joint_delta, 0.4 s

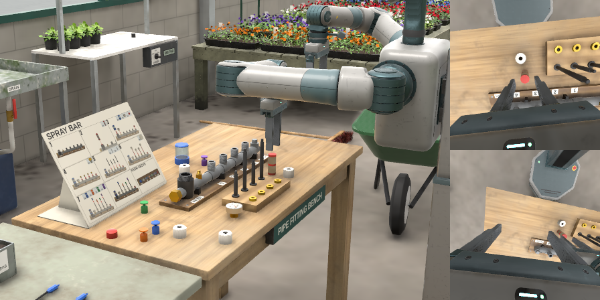R joints 106 59 -87 131 -72 97 -107, 440 -282 268, 0 0 -100, 0 100 0, 128. L joints 91 11 -96 105 89 -84 95, 508 -51 110, 0 0 -100, 0 100 0, 53. Torso joints 689. Base. Camera -354 2110 842, 41 -86 -31, -90 -44 0

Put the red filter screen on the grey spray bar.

L483499488494481510497500 B500500500
